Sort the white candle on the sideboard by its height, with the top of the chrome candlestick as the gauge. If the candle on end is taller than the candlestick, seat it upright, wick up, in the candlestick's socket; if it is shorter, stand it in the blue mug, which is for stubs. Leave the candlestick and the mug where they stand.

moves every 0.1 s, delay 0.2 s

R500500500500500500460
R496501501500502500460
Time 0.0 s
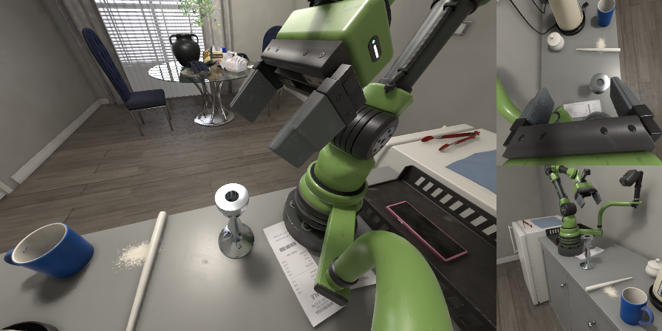C540 R503522290438573471463505593094

R490501502500506500460
R482503503501511500473
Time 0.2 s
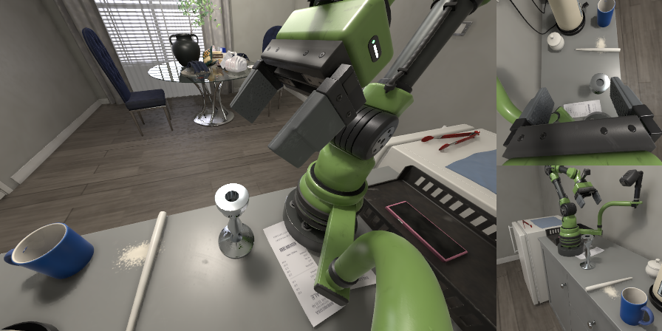C540 R503522290438573471463505593084

R475503504501515500500
R471505505502518500500
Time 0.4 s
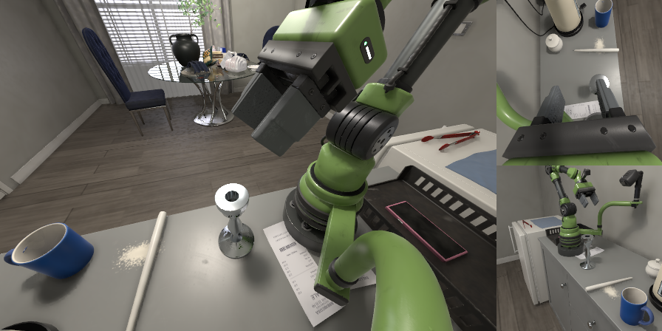C540 R501522290437573474466505594051

R469505505501520501500
R467507505502521501500
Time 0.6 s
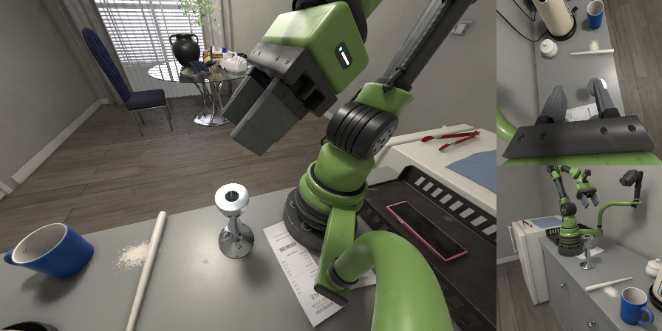C540 R497523291436574480475504597046

R466509505501522501500
R465513505502523500500
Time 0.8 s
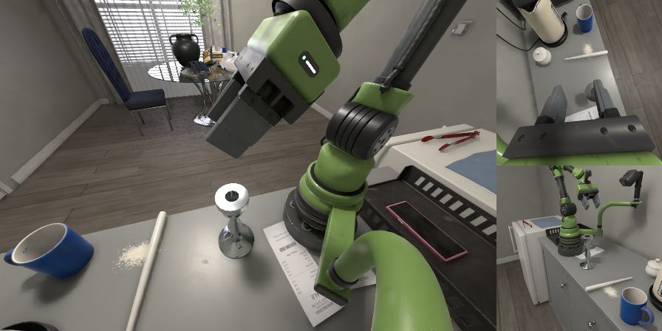C540 R492524292434574489487503599046

R465516505502524500500
R464519504502524501500
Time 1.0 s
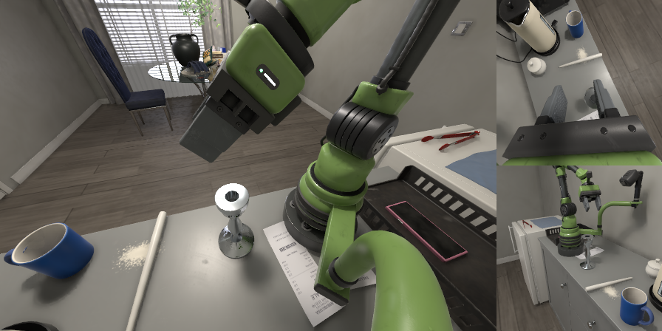C540 R486526292433574498500503600046

R465522503501525501500
R467525502501525502500
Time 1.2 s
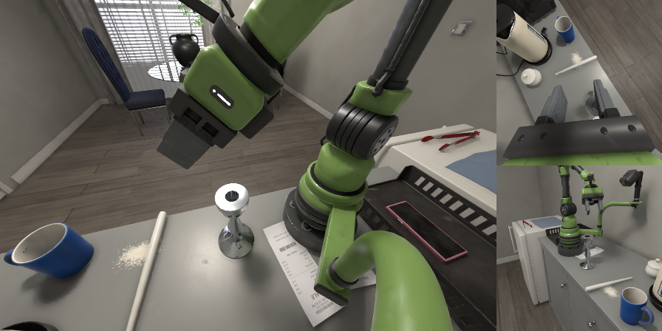C540 R480529293434574508514501599046

R469528501501525502500
R470530501501525502500
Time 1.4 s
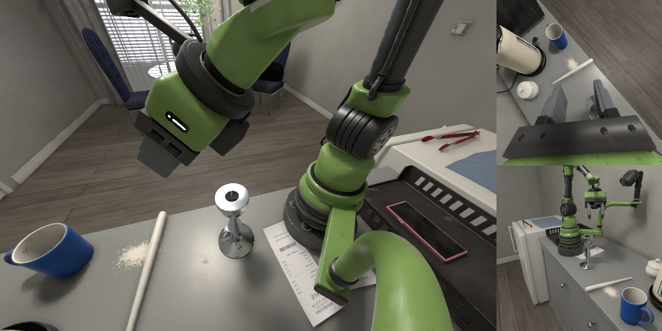C540 R474532294435574518528501596046

R472533501501525501500
R474536501501525501500
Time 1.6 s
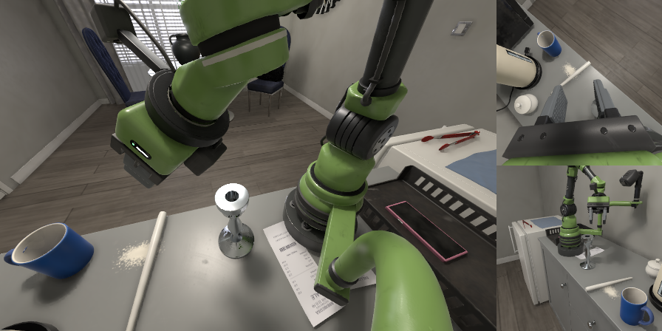C540 R468537294438573528542500591046

R475538501501525502500
R476540501500525502500
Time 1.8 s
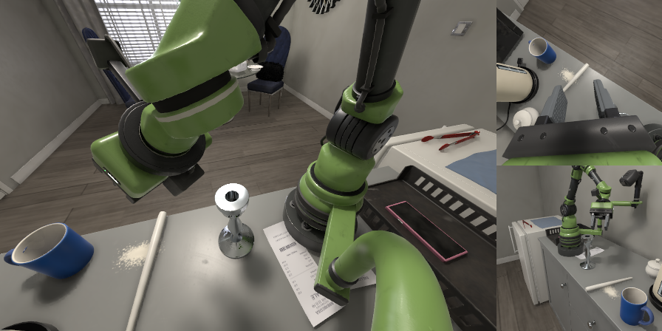C540 R463543294443573538555500584046

R477541502500524503500
R479542502499524503500
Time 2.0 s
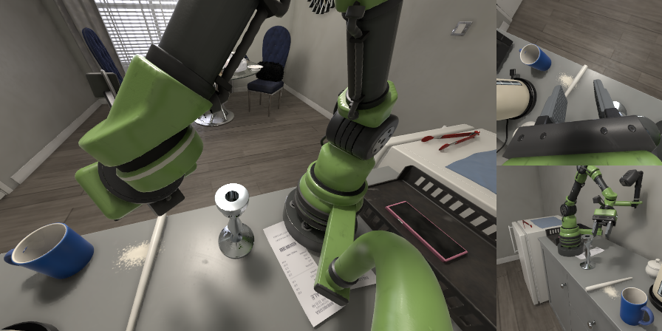C540 R459550294448572546567500575046

R480543502499524503500
R481545502499525503500
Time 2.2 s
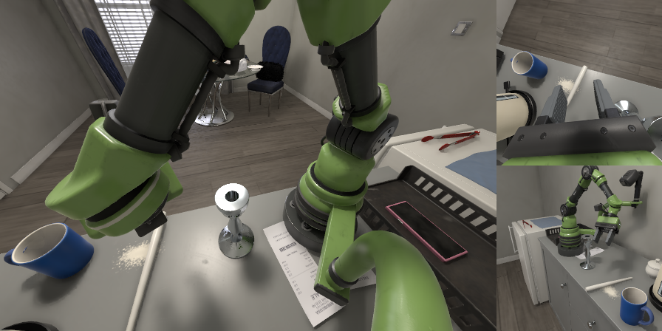C540 R455557294454571553577501564046

R482546503499525503500
R484546503499525504500
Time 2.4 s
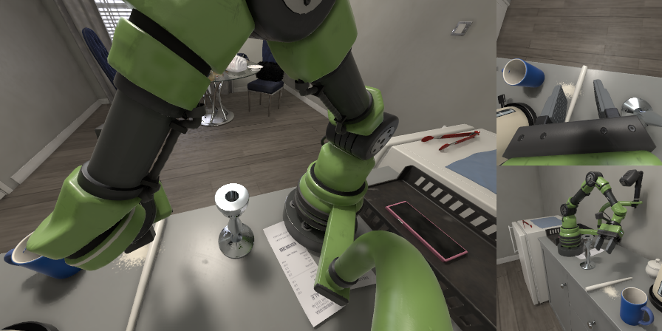C540 R451564294461571559585503552046

R485546504499524504500
R488542504498521504500
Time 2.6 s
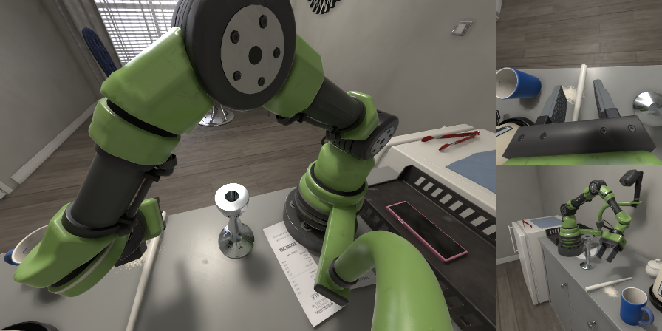C540 R448572295469570564592505539046

R491534504498517503500
R495522502499511502500
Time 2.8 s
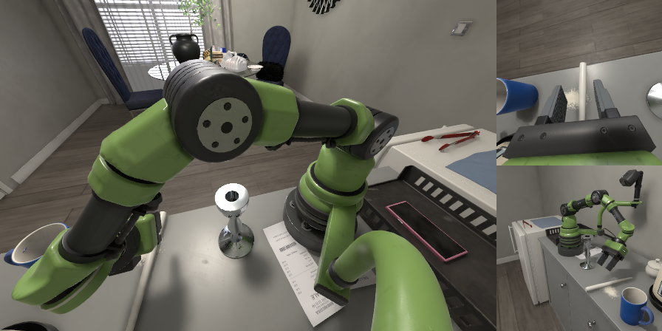C540 R446580296477570568596508525046

hold
R499504500
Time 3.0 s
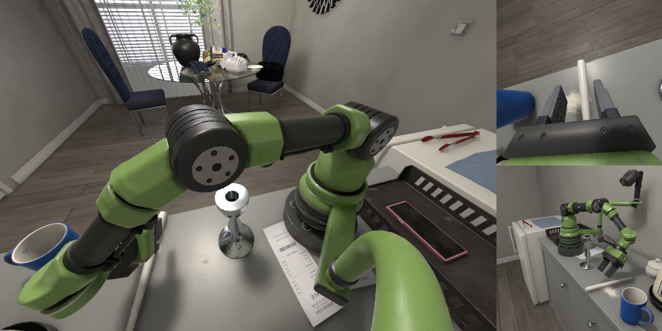C540 R444585296482570569598510515046

hold
hold
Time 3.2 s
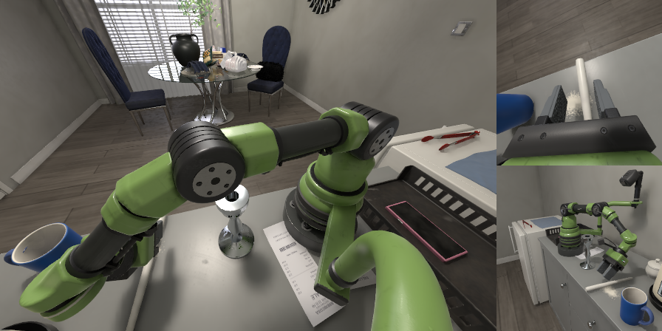C540 R444587296484570570599510513046

R500502500
R500511503
R500521506
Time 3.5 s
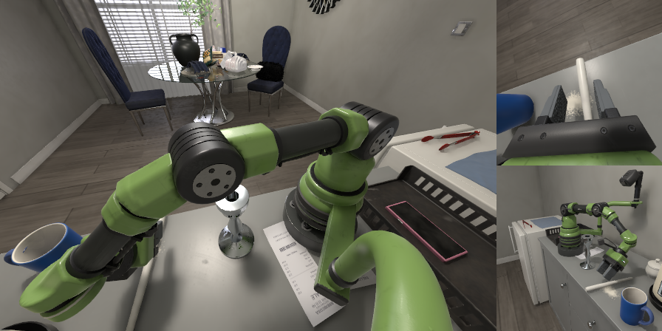C540 R444587296484570569599510513046

R499526508
R499525507
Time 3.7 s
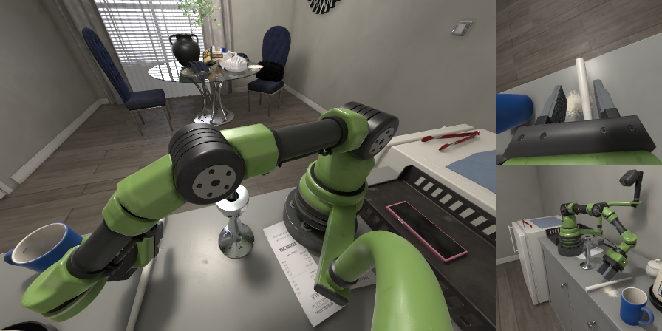C540 R444588296484570569599510513046

R499520505
R500514503
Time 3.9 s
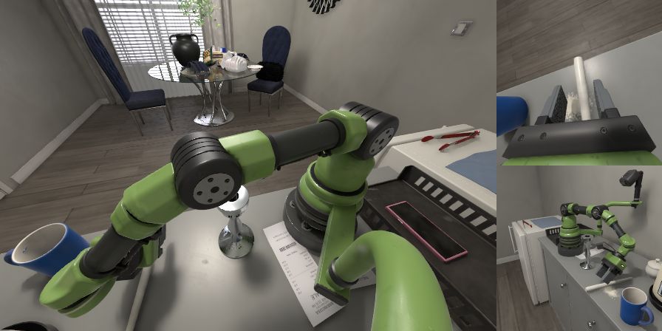C540 R444593298484570570599510513046

R500508502
hold
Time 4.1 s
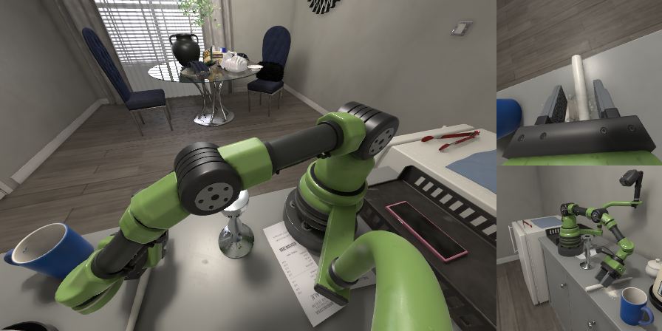C540 R444597299484570570599510513046

hold
hold
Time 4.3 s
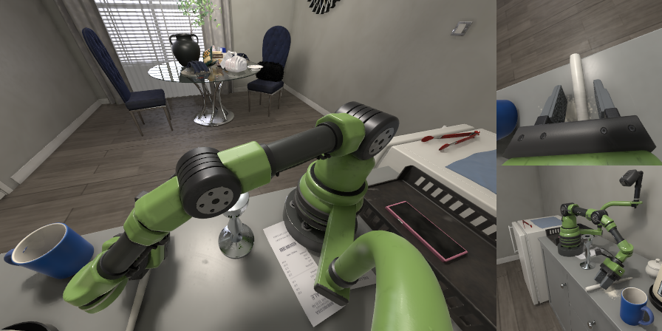C540 R444598299484570570599510513046

R500500500500500500460
R500500500500500500460
